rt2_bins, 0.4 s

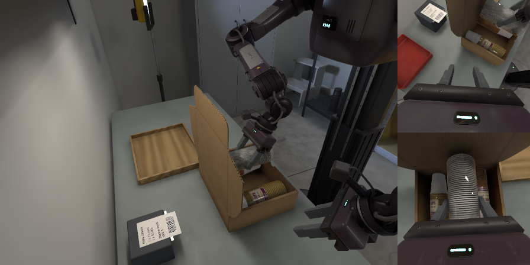R 472 61 134, 53 -1 -85, 0 -100 1, 70. L 495 369 214, 29 -55 -79, -88 -47 0, 45. Base. Camera 775 568 647, -24 -79 -56, -94 33 -6

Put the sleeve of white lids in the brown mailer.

0 128 141 127 128 128 128 105 128 128 128 128 128 128 150 128 128 128
